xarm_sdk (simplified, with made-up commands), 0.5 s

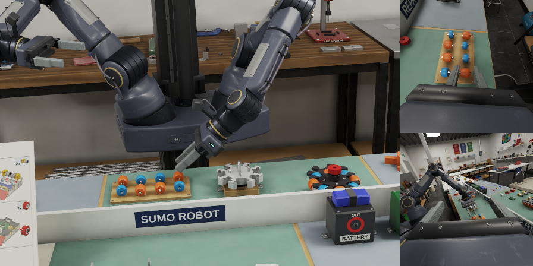R 306 -362 340, 50 86 -7, 86 -51 -10, 110. L 445 -123 58, -15 -74 -66, -98 21 0, 33. Base. Camera 1892 -384 717, -91 20 -37, 23 97 -5
right.set_servo_cartesian([306.1, -362.1, 339.5, -124.0, -82.9, 3.7])
right.set_gripper_position(850)
left.set_servo_cartesian([444.9, -122.9, 57.6, -179.8, -48.7, -102.1])
left.set_gripper_position(255)
base.move(0.0, 0.0, 0.0)

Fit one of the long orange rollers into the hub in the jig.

right.set_servo_cartesian([306.2, -362.1, 339.5, -124.7, -83.0, 4.4])
left.set_servo_cartesian([444.5, -128.1, 42.9, -179.9, -48.7, -102.2])
left.set_gripper_position(217)
base.move(-0.2, 0.2, 0.0)
